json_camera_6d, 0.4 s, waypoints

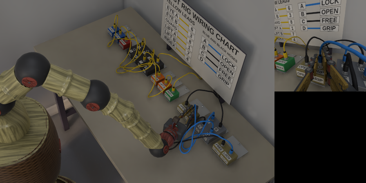R 254 85 1761, 59 -54 60, 80 45 -40, 13. Base. Camera 1502, 1 -63 -78
{"arm": {"position": [0.254, 0.085, 1.761], "rotation": [0.053, -0.714, -0.698, 0.803, 0.446, -0.395], "gripper": 0.013}, "base": [0.000, 0.000, 0.000]}

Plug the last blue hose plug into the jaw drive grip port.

{"arm": {"position": [0.252, 0.094, 1.770], "rotation": [0.053, -0.714, -0.698, 0.803, 0.446, -0.395], "gripper": 0.000}, "base": [0.000, 0.000, 0.000]}
